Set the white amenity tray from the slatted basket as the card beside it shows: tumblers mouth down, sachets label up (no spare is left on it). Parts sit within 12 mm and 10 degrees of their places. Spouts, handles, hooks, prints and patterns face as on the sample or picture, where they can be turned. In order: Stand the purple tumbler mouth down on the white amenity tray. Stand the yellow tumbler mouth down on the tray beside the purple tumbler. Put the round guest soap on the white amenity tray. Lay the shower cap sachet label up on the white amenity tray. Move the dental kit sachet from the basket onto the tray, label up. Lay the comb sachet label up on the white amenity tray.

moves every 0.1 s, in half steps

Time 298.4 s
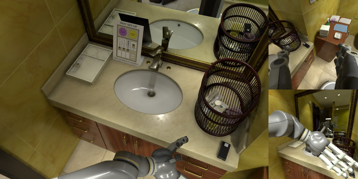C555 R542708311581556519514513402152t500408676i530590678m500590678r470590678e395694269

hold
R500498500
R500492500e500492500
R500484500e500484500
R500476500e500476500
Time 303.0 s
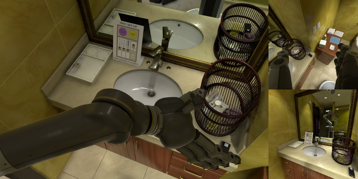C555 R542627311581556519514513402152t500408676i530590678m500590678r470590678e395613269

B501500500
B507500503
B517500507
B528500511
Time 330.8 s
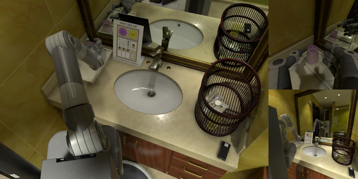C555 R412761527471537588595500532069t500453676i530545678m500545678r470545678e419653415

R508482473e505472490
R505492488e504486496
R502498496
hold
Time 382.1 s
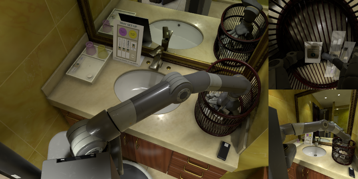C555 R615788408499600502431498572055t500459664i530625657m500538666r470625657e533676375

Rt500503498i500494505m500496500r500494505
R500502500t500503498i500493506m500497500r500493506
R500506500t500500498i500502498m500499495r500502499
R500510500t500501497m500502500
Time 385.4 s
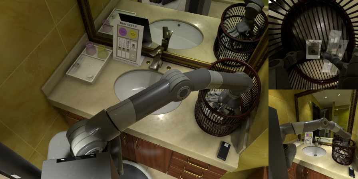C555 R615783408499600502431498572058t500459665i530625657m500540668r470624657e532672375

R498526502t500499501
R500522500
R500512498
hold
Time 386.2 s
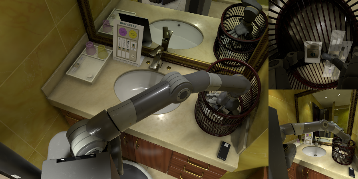C555 R615788409499600502431498573054t500460664i530625657m500537665r470624657e533676375

Rt500503499i500493506m500497500r500493506
Rt500502499i500493506r500492506
Ri500492506r500492506
Rt500499498i500506495m500500495r500507494
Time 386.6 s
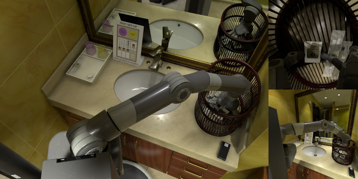C555 R615788409499600502431498573049t500462663i530618663m500535666r470617664e533676375

R500502498t500501496m500503500
R500506500t500501499i500504496m500499499r500505496
R500510500t500500498i500503497m500500497r500503497
R500510500t500499501i500501499m500499499r500501499
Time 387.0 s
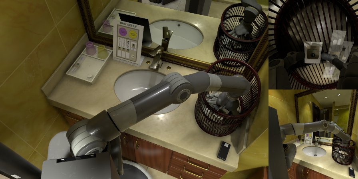C555 R615789409498600502431498573048t500463660i530622659m500534663r470622659e533677375

Rt500501500i500497503m500498499r500496503
Rt500499500i500501499m500501500r500501499
Rt500501500i500498502m500497499r500498502
Ri500497502r500495504
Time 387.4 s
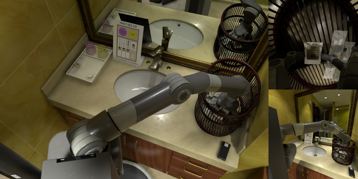C555 R615790409499600502431498573048t500463659i530622659m500534662r470622659e533677375

Ri500494505m500497499r500493506
Rt500501500i500494505r500492506
Rt500503497i500493505m500497497r500492506
R500496500i500495504m500497498r500492505
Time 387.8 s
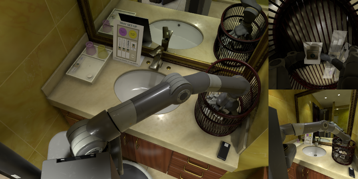C555 R615789409498600502431497573043t500464659i530617664m500531660r470616664e533677375

R500492498t500503498r500493505
R500482498t500503500i500496502m500497500
R500472500i500500499m500498500r500499501
R500470502i500501499m500499500r500502499
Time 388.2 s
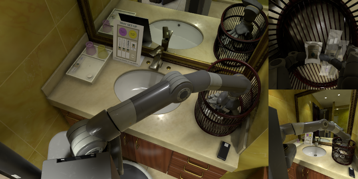C555 R615786409499600502431497573037t500468657i530612667m500528659r470610668e533674375

R500474500i500503498r500504497
R500484500t500501500i500503498r500505496
R500494500i500503497r500505496
Ri500504497r500505496
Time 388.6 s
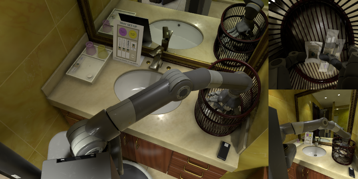C555 R615782409499600502431497573037t500468658i530615665m500528659r470615665e532671375

Ri500504497r500504497
Ri500504498r500504497
Ri500502498
Ri500502499
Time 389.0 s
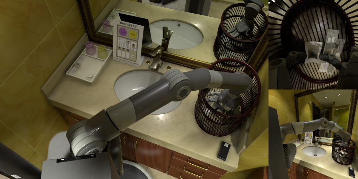C555 R615782409498600502431498573036t500468658i530620661m500528659r470620661e532671375

Rr500501499
R500494500i500501499r500501499
R500474502
R502448506r500501499
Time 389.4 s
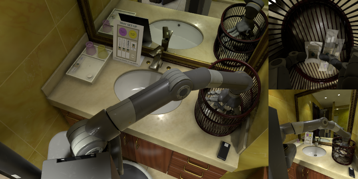C555 R615780409499600502431498573036t500468658i530621660m500528659r470621660e532670375

R505420508i500501499
R505400508
R503392508
R502390506
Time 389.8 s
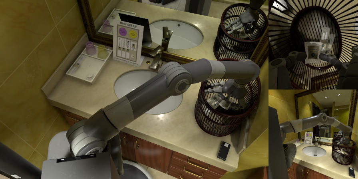C555 R616760411499600502431498573036t500468658i530622659m500528659r470622659e529660375

R502388506
R500390504
R492392505498500498500
R482400507498500494500
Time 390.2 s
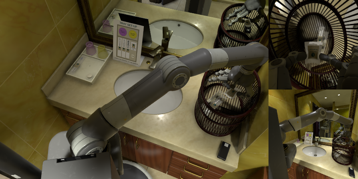C555 R616735412500600502431499573036t500468658i530622659m500528659r470622659e526649374

R465428511497498490500
R449460512495498486500e427412519
R443474512495498482500e417414522
R435480515494498478500
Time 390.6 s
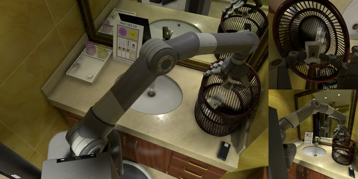C555 R607724414511599500431508572036t500468658i530622659m500528659r470622659e511630377

R423488516494496474500
R415492516494496472500
R403492519492496469500e394430498
R393494522490496467500e397436487
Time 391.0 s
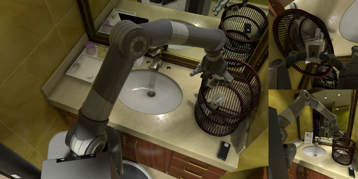C555 R589722418532595496432526569036t500468658i530622659m500528659r470622659e489613378

R393494524492496469500e405450489
R398496525494494470500e413464492
R398502525494494470500e419474496
R394504528494496470500e428480497
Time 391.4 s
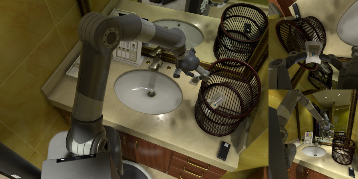C555 R566721423554584494438544564036t500468658i530622659m500528659r470622659e469604375

R390506532496496474500e432488503
R392508534498494478500
R396512535501494482500
R396516535503494484500
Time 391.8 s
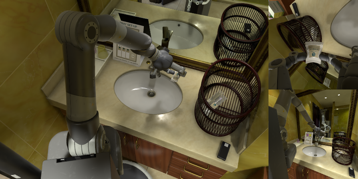C555 R546722429566575495443555561036t500468658i530622659m500528659r470622659e454602376

R398522537505492488500
R399524541505492492500
R401526541508492495500
R403530543508490499500e449512514
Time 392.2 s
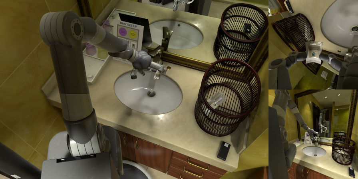C555 R520727439573568504444557560036t500468658i530622659m500528659r470622659e442604379

R405530543510490501500e453514513
R405530545510490503500
R405532547508490505500
R407532549506490506500
